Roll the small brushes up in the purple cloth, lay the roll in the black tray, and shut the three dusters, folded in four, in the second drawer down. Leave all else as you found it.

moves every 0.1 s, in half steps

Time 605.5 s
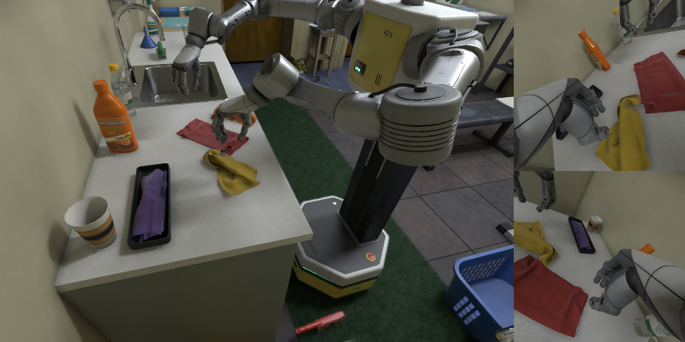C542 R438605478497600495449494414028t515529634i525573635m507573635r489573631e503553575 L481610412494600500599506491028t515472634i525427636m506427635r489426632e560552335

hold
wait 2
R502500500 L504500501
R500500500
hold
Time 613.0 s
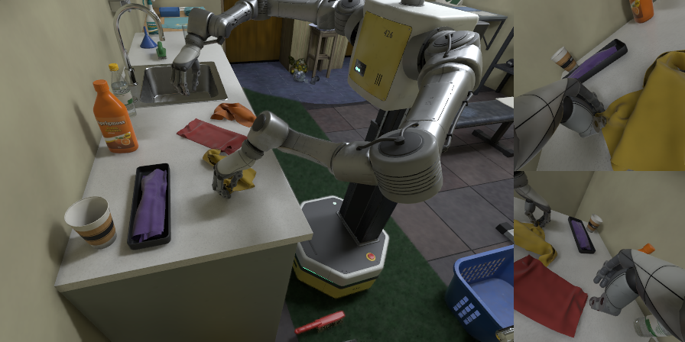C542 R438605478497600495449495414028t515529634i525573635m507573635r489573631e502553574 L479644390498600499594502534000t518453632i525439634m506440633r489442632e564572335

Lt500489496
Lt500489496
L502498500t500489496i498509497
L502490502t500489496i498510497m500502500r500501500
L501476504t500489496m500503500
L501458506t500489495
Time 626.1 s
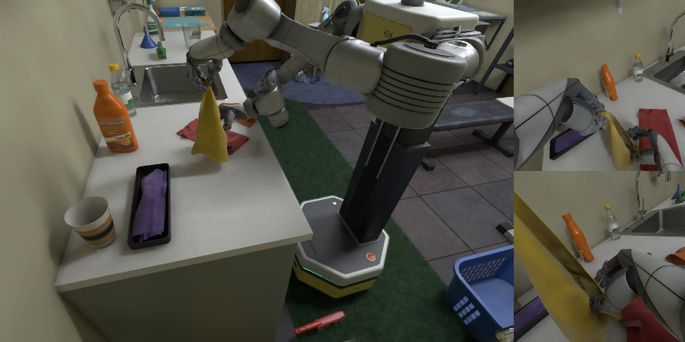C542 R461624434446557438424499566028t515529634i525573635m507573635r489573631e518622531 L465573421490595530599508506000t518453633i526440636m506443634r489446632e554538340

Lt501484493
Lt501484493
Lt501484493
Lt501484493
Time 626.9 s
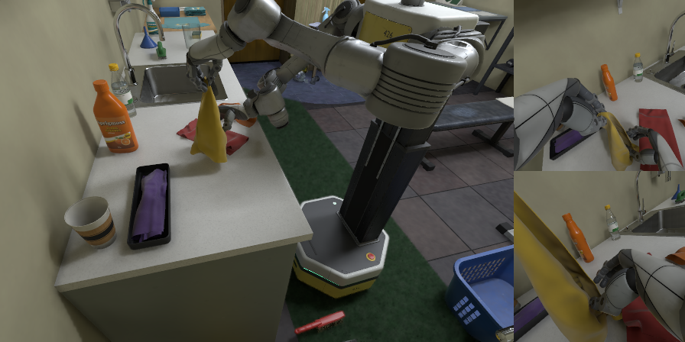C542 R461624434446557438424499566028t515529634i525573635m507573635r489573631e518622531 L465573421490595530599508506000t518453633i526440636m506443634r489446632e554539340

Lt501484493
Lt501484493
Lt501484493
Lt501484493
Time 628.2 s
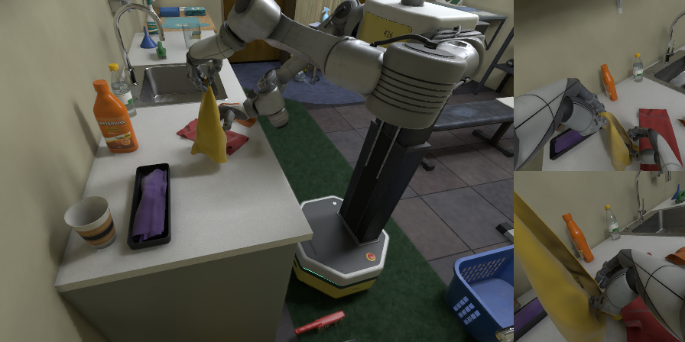C542 R461624434446557438424499566022t515532634i525569635m507570635r489570631e518622531 L465573421490595530599508506000t518453633i526440636m506443634r489446632e554538340

Rt500503500i500495500m500496500r500495500 Lt501484493
Rt500503500i500495500m500496500r500495500 Lt501484493
Ri500495500m500495500r500495500 Lt501484493
Rt500503500i500495500m500495500r500495500 Lt501484493
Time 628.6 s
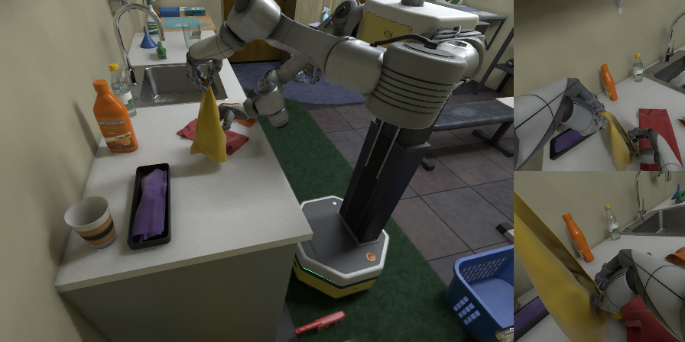C542 R461624434446557438424499566013t516535634i525563636m507564635r489564631e518622531 L465573421490595530599508506000t518453633i526440636m506443634r489446632e554538340

Rt500503500i500495500m500495500r500495500 Lt501484493
Rt500503500i500495500m500495500r500495500 Lt501484493
Rt500503501i500494500m500495500r500495500 Lt501484493
Rt500503501i500494500m500495500r500495500 Lt501484493
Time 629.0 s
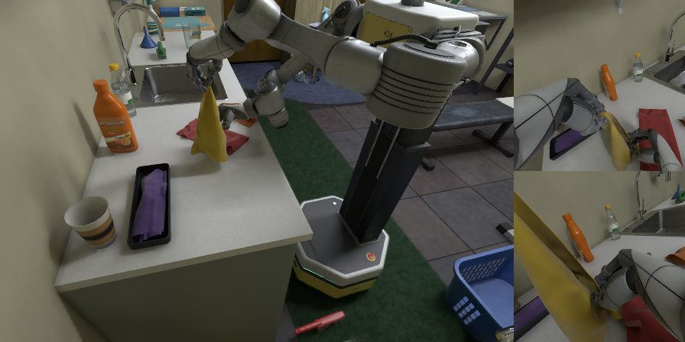C542 R461624434446557438424499566003t516538635i525557636m507558635r489557631e518622531 L465573421490595530599508506000t518453633i526440636m506443634r489446632e554538340

Rt501504500i500494499m500495500r500495500 Lt501484493
Rt501506500i500495499m500495500r500495500 Lt501484493
Rt501506500m500495500 Lt501484493
Rt501507500 Lt501484493
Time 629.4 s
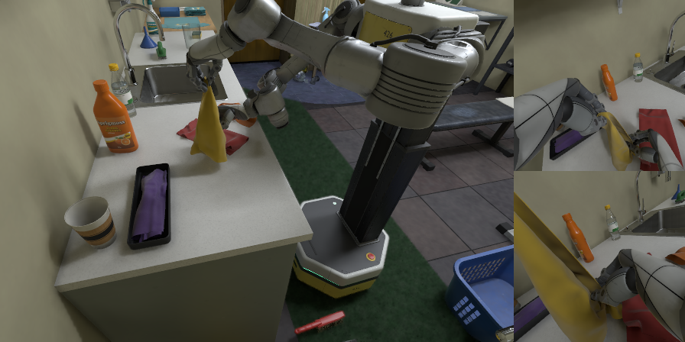C542 R461624434446557438424499566000t517540636i526553635m507554636r489552631e518622531 L465573421490595530599508506000t518453633i526440636m506443634r489446632e554538340

Rt501508498i499496499 Lt501484493
Rt502517495i498492497m499494497 Lt501484493
Rt503524491i496488495m499491496 Lt501484493
Rt503526490i496487494m499491495 Lt501484493
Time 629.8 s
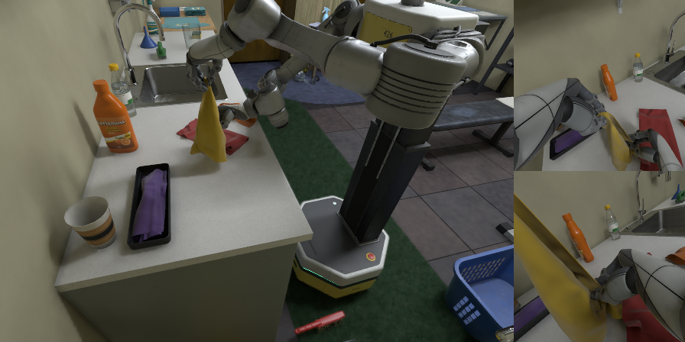C542 R461624434446557438424499566000t517542636i525553635m508554637r489552631e518622531 L465573421490595530599508506000t518453633i526440636m506443634r489446632e554539340

Rt503525490 Lt501484493
Rt503525490 Lt501484493
Rt503524491i495488495 Lt501484493
R500500502t503524490 Lt501484493
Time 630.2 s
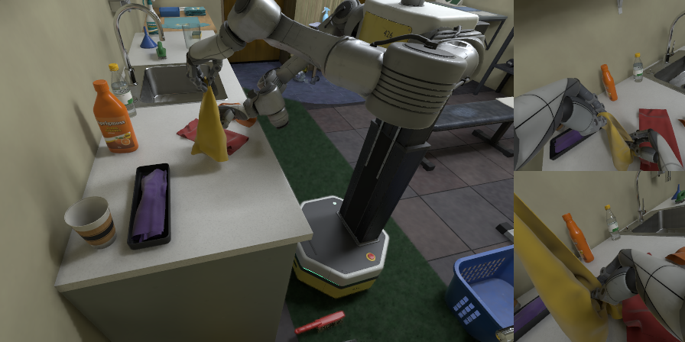C542 R461624434446557438424499566000t517542635i527552635m508554636r489552631e518622531 L465573421490595530599508506000t518453633i526440636m506443634r489446632e554538340

Rt503524491 Lt501484493
Rt503524490 Lt501484493
Rt503525490 Lt501484493
Rt503525490 Lt501484493
Rt503525490 Lt501484493
Rt503525490 Lt501484493
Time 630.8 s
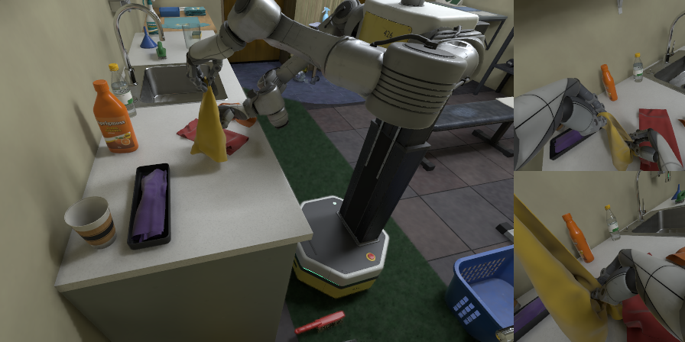C542 R461624434446557438424499566000t517542635i527552635m508554636r489552631e518622531 L465573421490595530599508506000t518453633i526440636m506443634r489446632e554538340

R504500503500498500500t503525490 Lt501484493
R503494505502492500500t503525490 L507502495t501484493
R505486507506486499500t503525490 L512504488t501484493
R506476509509478498500t503525490 L518504481502500500500t501484493
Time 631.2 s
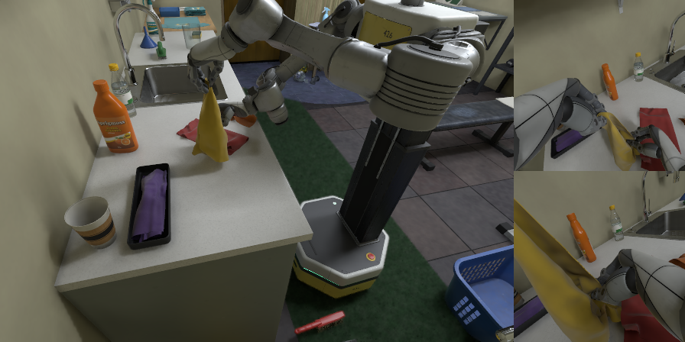C542 R461622435451559436420498560000t517542635i527552635m508554636r489552631e517621533 L466573419490595530599508506000t518453633i526440636m506443634r489446632e556539339

R506470511509472498500t503525490e473462544 L521506477t501484493
R506466511509468498500t503525490e470456549 L521508474504500501500t501484493
R506466511511468498500t503525490e471454547 L521506474t501484493
R506468511511468498500t503524490e473452544 L521508474504500501500t501484493
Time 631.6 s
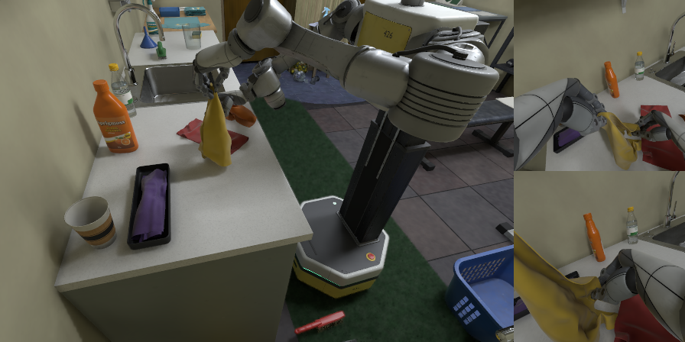C542 R463615437466565432409495541000t517542635i527552635m508554636r489552631e512613543 L470574413490594532599509506000t518453633i526440636m506443634r489446632e562540334

R506468509511468498500t503524491e475448544 L521506474t501484493
R506468509511468498500t503524491e476446542 L521506474502500500500t501484493
R506468511511468498500t503524491e476444540 L521506474502500500500t501484493
R508468510511468498500t503524491e476440538 L523508474504500501500t501484493
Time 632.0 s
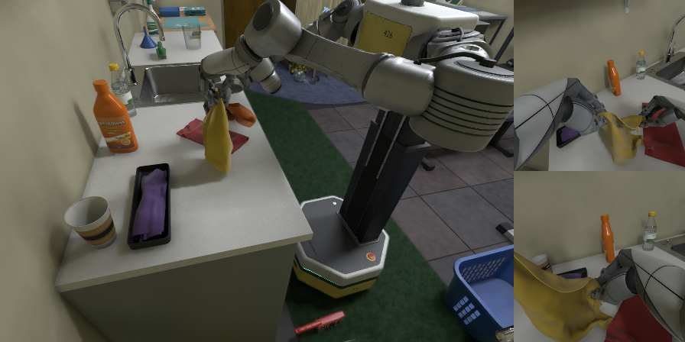C542 R464609438483571431402495518000t517542635i527552635m508554637r489552631e507603552 L474575408489593534599509507000t518453633i526440636m506443634r489446632e568541330

R508468510511470498500t503524491 L523508476t501484493
R509466508510470500500t503524491 L525510476502500498500t501484493
R509466506512470500500t503524491 L526510481504500499500t501484493
R509466506512470502500t503524491 L528510481t501484493
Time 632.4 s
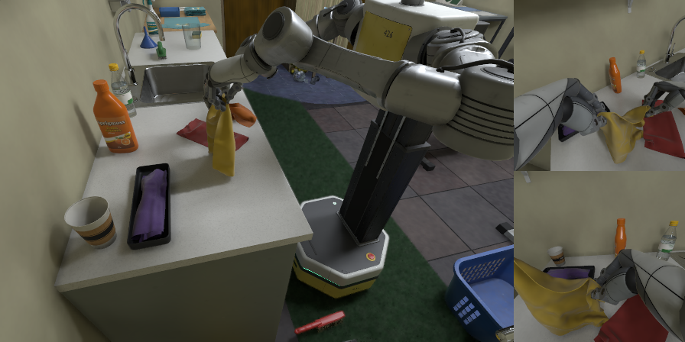C542 R467602440498576435400494496000t517543635i527552635m508554637r489552631e503591558 L479577403489592537599509507000t518453633i526440636m506443634r489446632e575541326

R509466504511470504500t503524491 L528512483502498500500t501484493
R510466502513470505500t503524491 L529512485502498500500t501484493
R512468502513470505500t503524491e481426513 L529514485t501484493
R512468502513470505500t503524491e483426513 L531514486502498500500t501484493
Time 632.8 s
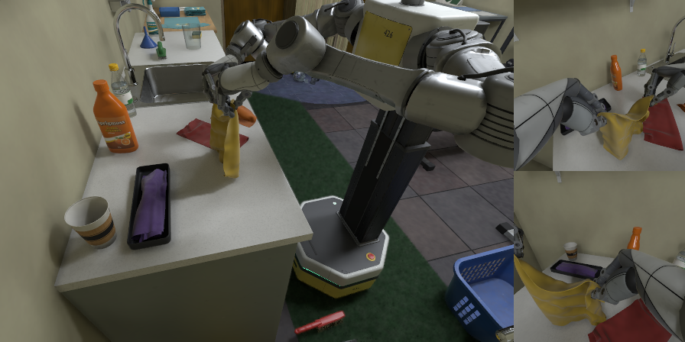C542 R469596440508582443404492474000t517543635i527552635m508554637r489552631e500579562 L484580399488592538599509508000t518453633i526440636m506443634r489446632e582542323

R510466502513470505500t503524491 L531514486502498498500t501484493
R512466502513470505500t503524491 L531512488504500499500t501484493
R512466502513470505500t503524491 L529512485t501484493
R512468502513470505500t503524491 L529514485502498500500t501484493
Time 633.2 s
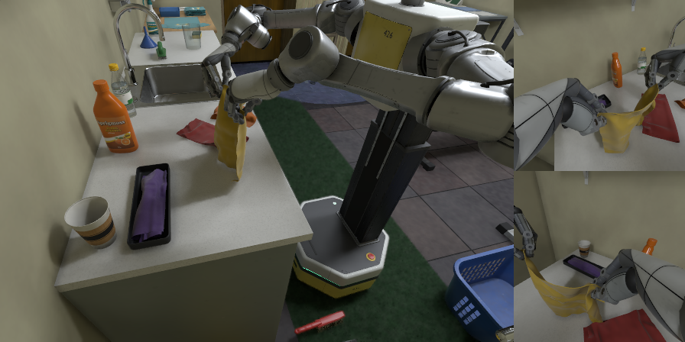C542 R471589441516588454412492453000t517543635i527552635m508554637r489552631e498566564 L490582396488591539599509509000t518453633i526440636m506443634r489446632e589543320

R510470500511472504500t503524491 L527512487502498500500t501484493
R508474502509478504500t503524491 L524512490t501484493
R508482502506484501500t503524491 L517508495t501484493
R506492501504492501500t503524490 Lt501484493
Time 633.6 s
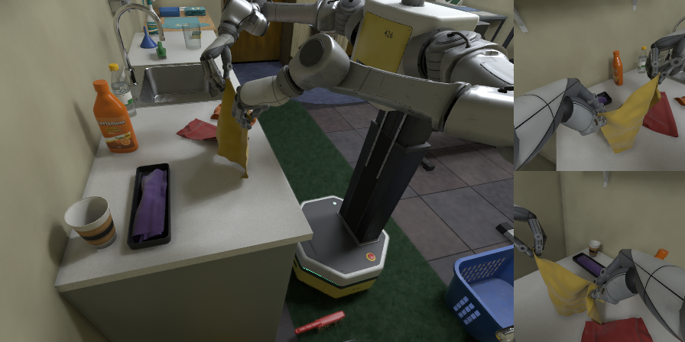C542 R473584441521590462420494441000t517543635i527552635m508555637r489552631e497557563 L494584394488591540599509510000t518453633i526440636m506443634r489446632e595543319

R502498502t503524490 L504502501t501484493
Rt503524491 Lt501484493
Rt503524491 Lt501484493
Rt503524491 L502500502t501484493
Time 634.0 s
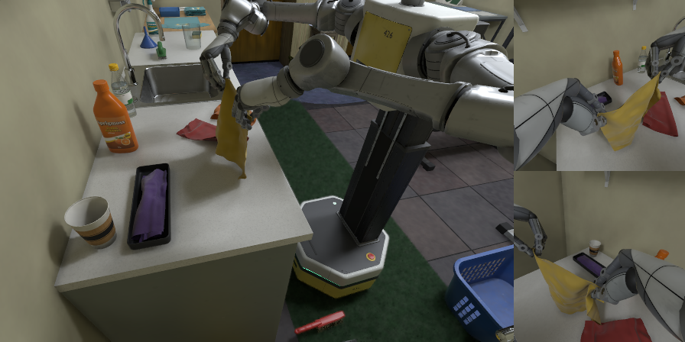C542 R473584441520591463420494440000t517543635i527552635m508555637r489552631e496556563 L494584394488591540599509510000t518453633i526440636m506443634r489446632e595543319

Rt503524491 Lt501484493
Rt503524491 Lt501484493
Rt503524491 L501500504t501484493
Rt503524491 Lt501484493
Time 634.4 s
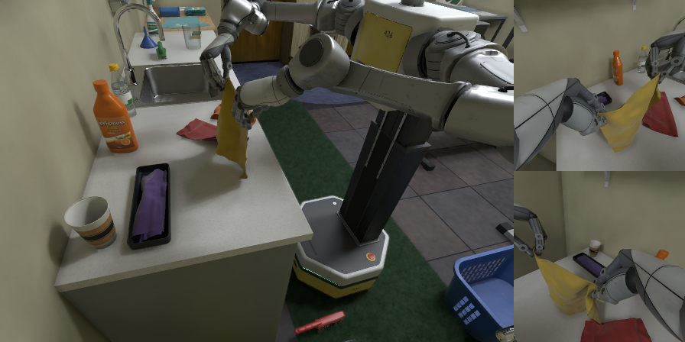C542 R473584441520591463420494441000t517543635i527552635m508555637r489552631e497556563 L494584394488591540599509510000t518453633i526440636m506443634r489446632e595543319

Rt503524491 Lt501484493
Rt503524490 Lt501484493
Rt503524490 Lt501484493
Rt503524491 Lt501484493
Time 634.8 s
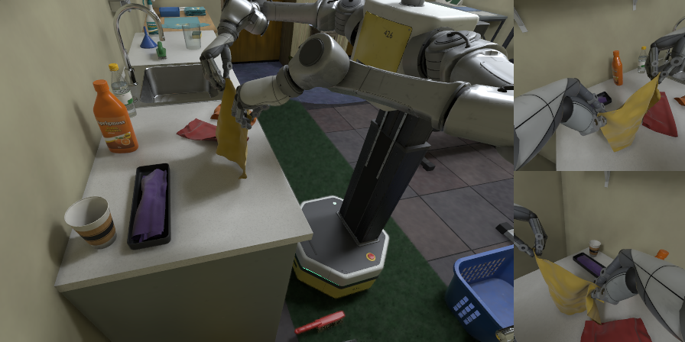C542 R473584441520591463420494441000t517543635i527552635m508555637r489552631e497556563 L494584394488591540599509510000t518453633i526440636m506443634r489446632e595543319

Rt503524491 Lt501484493
Rt503524491 Lt501484493
Rt503524491 Lt501484493
Rt503524491 Lt501484493
Rt503524491 Lt501484493
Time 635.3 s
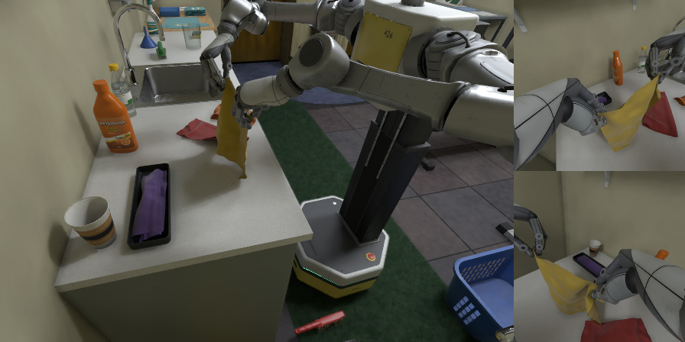C542 R473584441520591463420494441000t517543635i527552635m508555637r489552631e497556563 L494584394488591540599509510000t518453633i526440636m506443634r489446632e595543319

Rt503524490 Lt501484493
Rt503524490 Lt501484493
Rt503524491 L500502500t501484493
R494502497504500503500t503524491 L494502497498496500500t501484493
R487504493509500506500t503524491 L487504495494494497500t501484493
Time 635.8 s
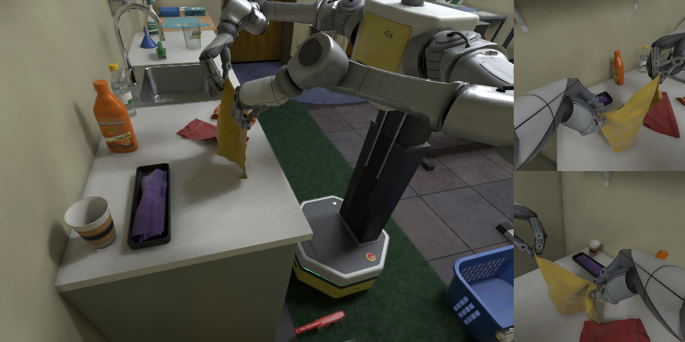C542 R472584440519591465420494440000t517543635i527552635m508555637r489552631e496556562 L493584394488591539599508512000t518453633i526440636m506443634r489446632e594543319

R476504487517500509500t503524491 L476506489491492496500t501484493e465492512
R467506483520500512500t503524491 L466508485487490495500t501484493
R461508480522502514500t503524491 L463508483485490495500t501484493
R463512481524502515500t503524491 L463512483485490495500t501484493
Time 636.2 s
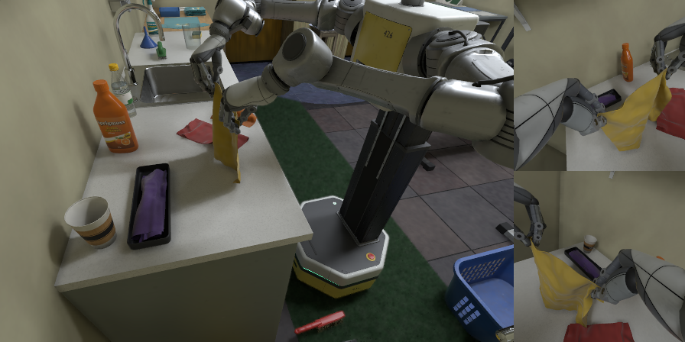C542 R464586437511597478420496440000t517543635i527552635m508555637r489552631e493552553 L486585390489595530598506517000t518453633i526440636m506443634r489446632e587542321

R467516483520502512500t503524491 L465518483487492495500t501484493
R470520484513500509500t503524490 L468522488489496496500t501484493
R470526486509500508500t503524490e492496468 L469526490490498498500t501484493
R472530486509500508500t503524491e492500466 L471528490492498498500t501484493
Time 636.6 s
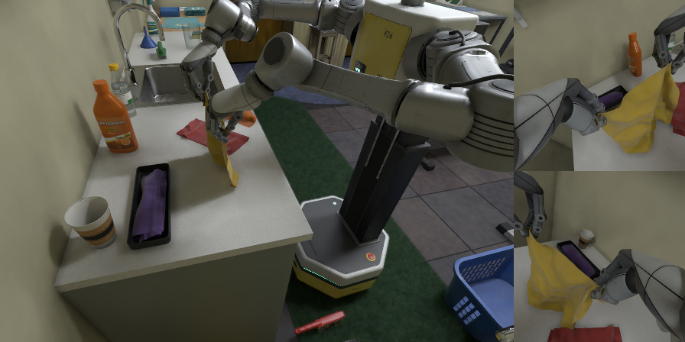C542 R457590434506599488420497440000t517543635i527552635m508554637r489552631e491550545 L479590386491597523598504520000t518453633i526440636m506443634r489446632e580544324

R472532486509500506500t503524491 L472532488492500498500t501484493
R472532486507500505500t503524491 L472532486492500498500t501484493
R472532486505500505500t503524491 L472534488492500498500t501484493
R472530488505500505500t503524491 L472530488494500501500t501484493
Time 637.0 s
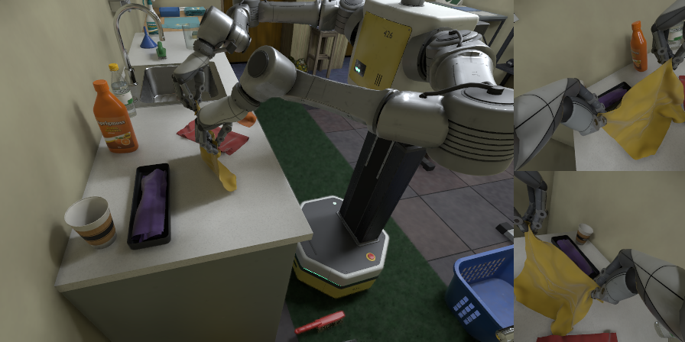C542 R450597431503600493420498440000t517543635i527552635m508554637r489552631e489553538 L472597383493598518598503519000t518453633i526440636m506443634r489446632e575547326

R472532488t503524491 L471530490496500501500t501484493
R472532488t503524491 L472530488t501484493
R472532486t503524491 L470532488t501484493
R472532488t503524491 L470532486t501484493e478510510
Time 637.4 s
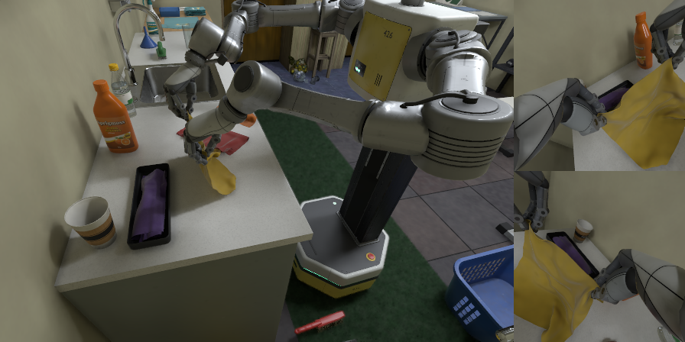C542 R444603428502600495420498440000t517543635i527552635m508555637r489552631e489556533 L466604380493598517598504519000t518453633i526440636m506443634r489446632e571551328

R472532488t503524491 L472532488t501484493
R472532488t503524491 L472530488t501484493
R474532489t503524490 L474534489t501484493
R474532489t503524490 L474534489t501484493
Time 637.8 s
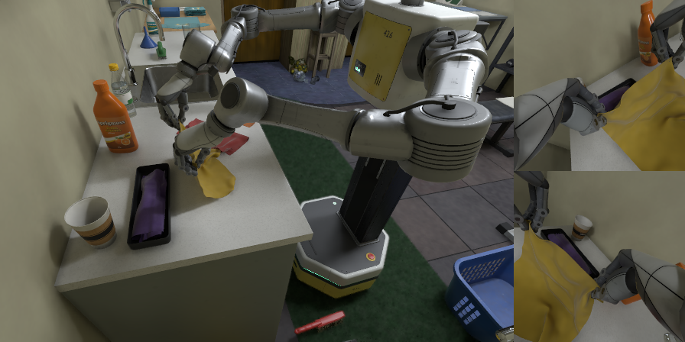C542 R438610425502600495420498439000t517543635i527552635m508555637r489552631e489560528 L459610377493598517598504519000t518453633i526440636m506443634r489446632e567554330

R478536490t503524491 L477536492t501484493
R481538492t503524491 L479536492t501484493
R485534495t503524491 L485532493t501484493
R490524498t503524491e501506484 L491524496t501484493
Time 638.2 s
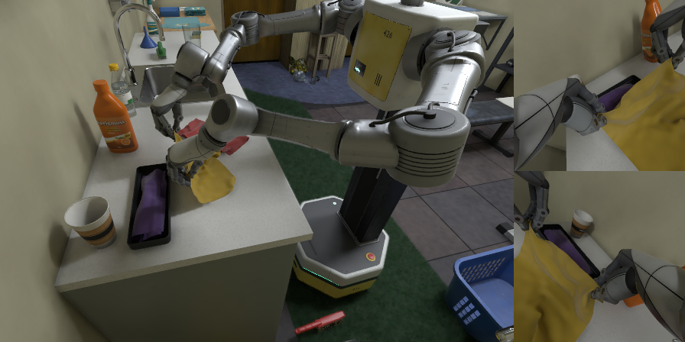C542 R433617423502600494420498440000t517543635i527552635m508555637r489552631e489564523 L455617375493598517598504519000t518453633i526440636m506443634r489446632e564559332

R496512499t503524491 L496514499t501484493
Rt503524491 Lt501484493
Rt503524491 Lt501484493
Rt503524491 Lt501484493
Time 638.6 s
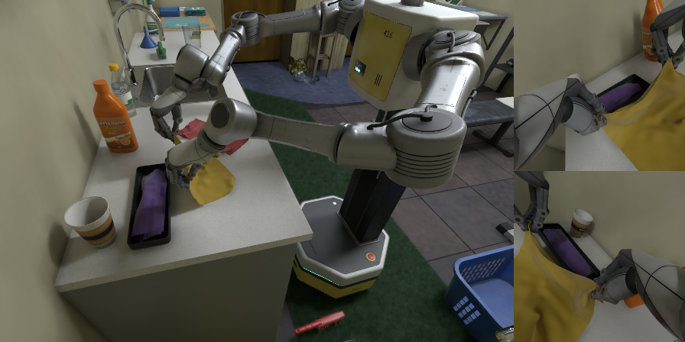C542 R433618422502600494420498440000t517543635i527553635m508555637r489552631e489564523 L454618375493598517598504519000t518453633i526440636m506443634r489446632e564560332

Rt503524491 Lt501484493
Rt503524490 Lt501484493
Rt503524490 Lt501484493
Rt503524491 Lt501484493
Rt503524491 Lt501484493
Rt503524491 Lt501484493
Rt503524491 Lt501484493
Rt503524491 Lt501484493
Rt503524491 Lt501484493
Rt503524491 Lt501484493
R503500505t503524491 L504498503t501484493
R509492506t503524491 L509490506t501484493
R515482509t503524490 L515478509t501484493
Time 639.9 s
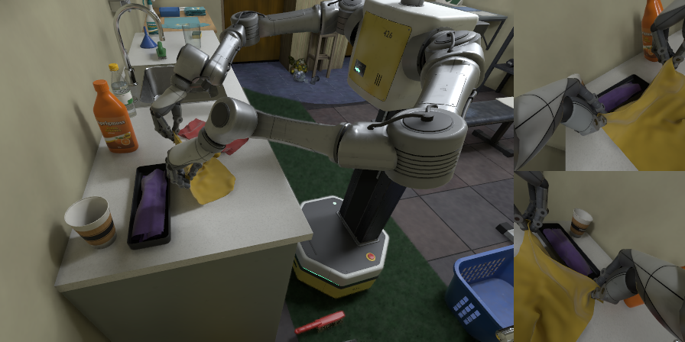C542 R433618423502600494420498440000t517543635i527553635m508555637r489552631e489564523 L455618375493598517598504519000t518453633i526440636m506443634r489446632e564560332

R524468513t503524490 L522466512t501484493
R528460515500502500500t503524491 L528458515t501484493
R530458516t503524491 L529454518t501484493
R530458516t503524491 L530454516t501484493e507462493
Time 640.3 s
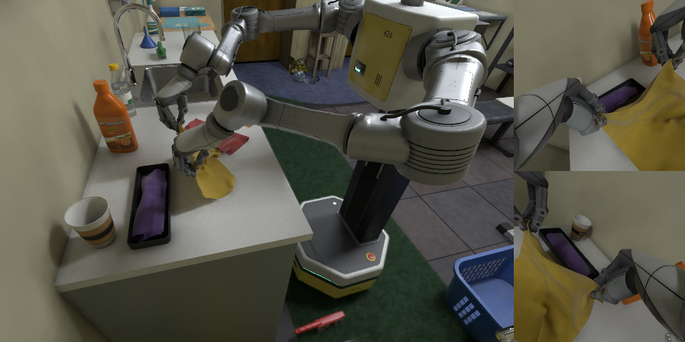C542 R438610425501600494420497440000t517543635i527552635m508555637r489552631e489561528 L460609378492598516598505520000t518453633i526440636m506443634r489446632e567556330

R529460518t503524491 L530454516t501484493
R532460516t503524491 L532454516t501484493
R532462516t503524491 L533456519t501484493
R533464517500500500500t503524491e501468518 L533458517498500498500t501484493
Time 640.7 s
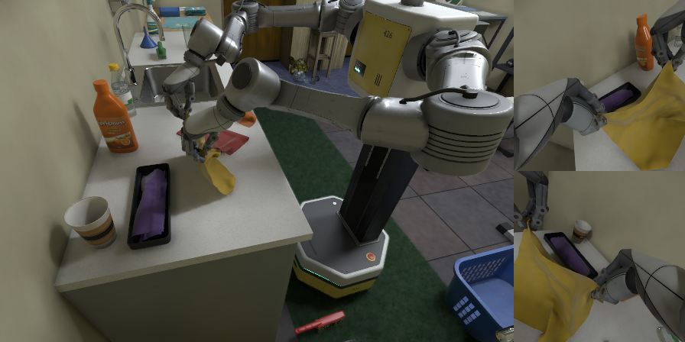C542 R444601428501600494420497440000t517543635i527553635m508555637r489552631e489556533 L466600381492598516598505520000t518453633i526440636m506443634r489446632e571549328

R535468519t503524491e501472518 L533460519t501484493
R537470519t503524491 L535460519t501484493
R537472517t503524490 L537460519t501484493
R537472517t503524490 L539462522t501484493
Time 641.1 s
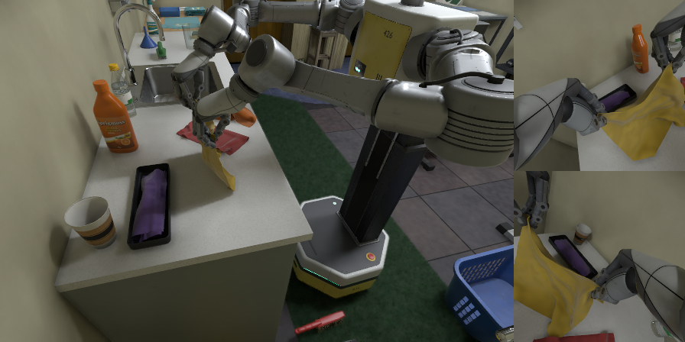C542 R451595431501600494420497441000t517543635i527553635m508555637r489552631e489552538 L473591384493598516598504520000t518453633i526440636m506443634r489446632e574544326

R539474518t503524491 L537460519t501484493
R539474518t503524491 L537460519t501484493
R537474519t503524491 L537462519t501484493
R537476517t503524491 L537462521t501484493
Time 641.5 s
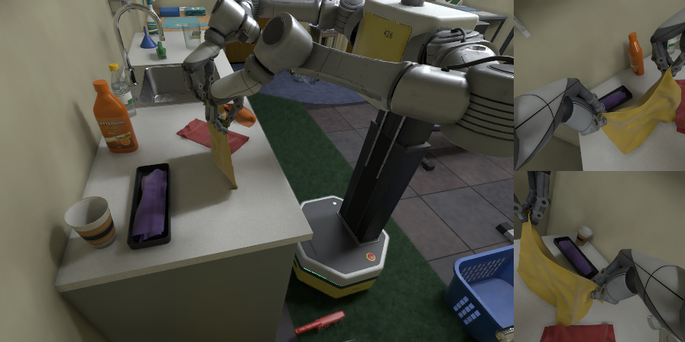C542 R459589435501600494420497440000t517543635i527552635m508554637r489552631e490549543 L481583388493598516598504520000t518453633i526440636m506443634r489446632e577539325

R537478519t503524491 L537462521t501484493
R537482517t503524491 L535464521t501484493
R530486514t503524491 L529470518t501484493
R520490510t503524491e503482507 L520478512t501484493
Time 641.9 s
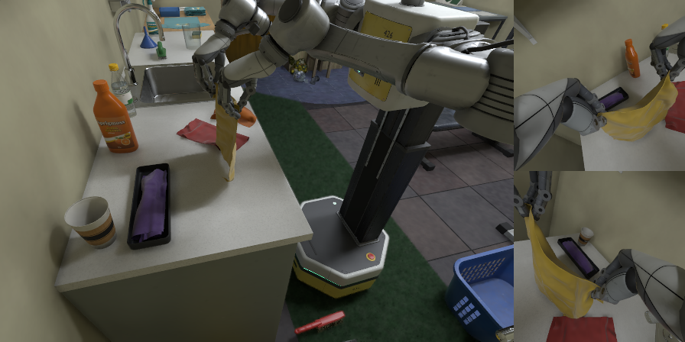C542 R466585438501600494420497441000t517543635i527553635m508555637r489552631e491546546 L487575392493598516598504520000t518453633i526440636m506443634r489446632e580535325

R511494506t503524491 L511490506t501484493e502484502
Rt503524491 Lt501484493
Rt503524491 Lt501484493
R502504502t503524490 Lt501484493
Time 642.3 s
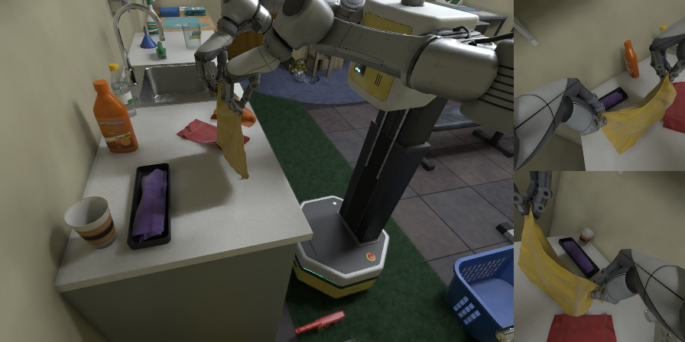C542 R467584439501600494420497440000t517543636i527553635m508555637r489552631e491544547 L488574392493598516598504520000t518453633i526440636m506443634r489446632e580533325

Rt503524490 Lt501484493
Rt503524491 Lt501484493
Rt503524491 Lt501484493
Rt503524491 Lt501484493
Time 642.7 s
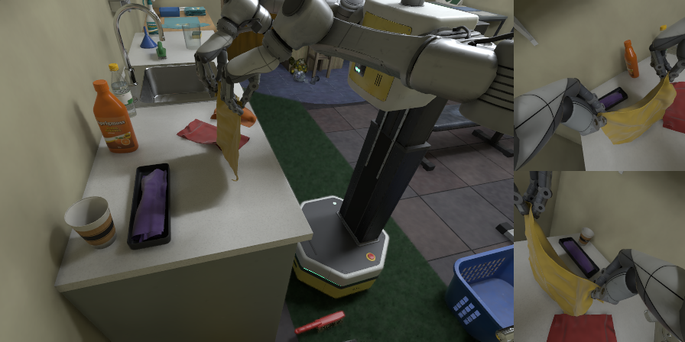C542 R467584439501600494420497440000t517543635i527552635m508554637r489552631e491544547 L488574392493598516598504520000t518453633i526440636m506443634r489446632e580533325

Rt503524491 Lt501484493
Rt503524491 Lt501484493
Rt503524491 Lt501484493
Rt503524491 Lt501484493
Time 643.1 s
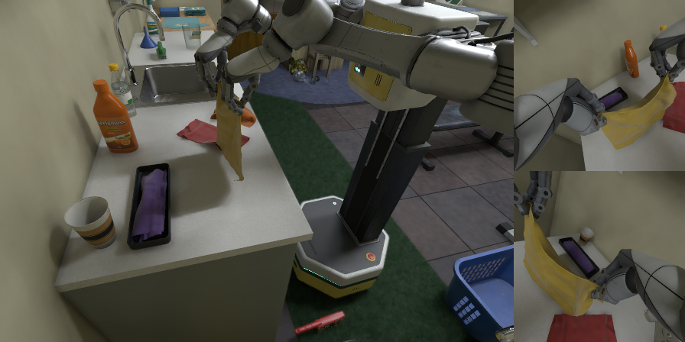C542 R467584439501600494420497440000t517543635i527553635m508555637r489552631e491544547 L488574392493598516598504520000t518453633i526440636m506443634r489446632e580533325

Rt503524491 Lt501484493
Rt503524491 Lt501484493
Rt503524491 Lt501484493
Rt503524491 Lt501484493
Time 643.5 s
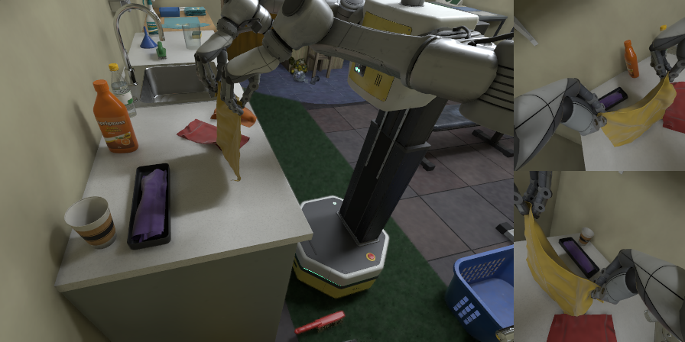C542 R467584439501600494420497440000t517543636i527553635m508555637r489552631e491544547 L488574392493598516598504520000t518453633i526440636m506443634r489446632e580533325

Rt503524490 Lt501484493
Rt503524490 Lt501484493
Rt503524491 Lt501484493
Rt503524491 Lt501484493
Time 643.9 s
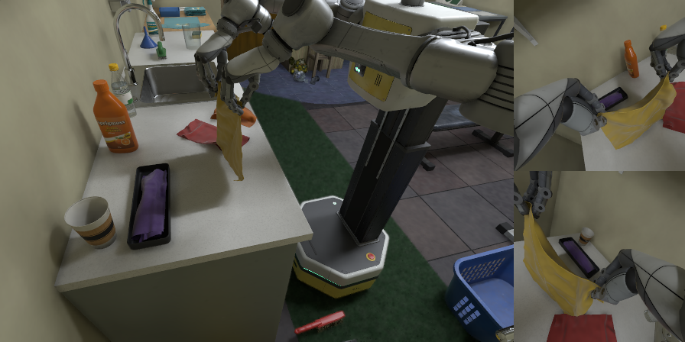C542 R467584439501600494420497440000t517543635i527552635m508554637r489552631e491544547 L488574392493598516598504520000t518453633i526440636m506443634r489446632e580533325

Rt503524491 Lt501484493
Rt503524491 Lt501484493
Rt503524491 Lt501484493
R498504500t503524491 L498508500t501484493
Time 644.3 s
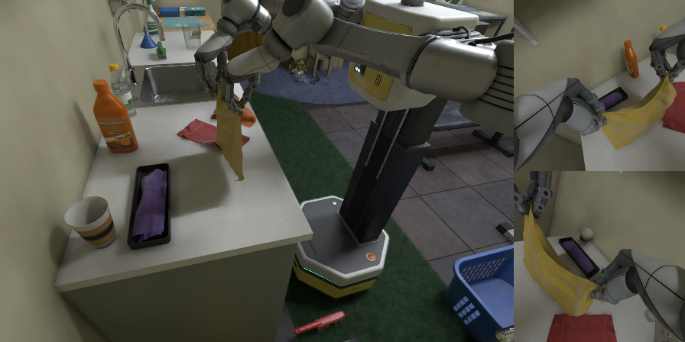C542 R467584439501600494420497440000t517543635i527553635m508555637r489552631e491544547 L488574392493598516598504520000t518453633i526440636m506443634r489446632e580533325

R493506497t503524491 L493514495t501484493
R483510493t503524491 L486524487t501484493
R478512490t503524491 L481532482500500502500t501484493
R476516489t503524491 L477536481t501484493
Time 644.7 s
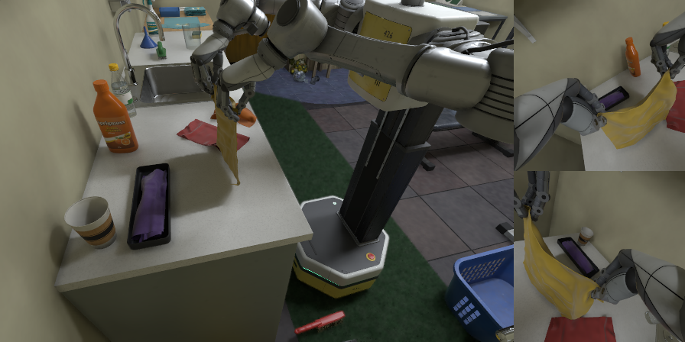C542 R464586437501600494420498440000t517543636i527553635m508555637r489552631e491546545 L485578390493598516598504519000t518453633i526440636m506443634r489446632e580536325

R476516489t503524491 L477538483t501484493
R475518491t503524490 L478536486t501484493
R475520491t503524490 L478536488t501484493
R475524493t503524491 L476536489t501484493
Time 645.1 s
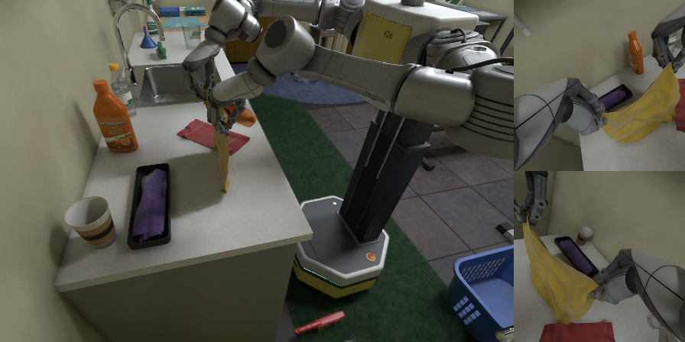C542 R458589434501600494420498440000t517543635i527552635m508554637r489552631e490548542 L480586386493598516598504519000t518453633i526440636m506443634r489446632e578540325

R473526493t503524491 L474536489t501484493
R473526491t503524491 L475536491t501484493
R475526491t503524491 L475536491t501484493
R475526491t503524491 L476536489t501484493
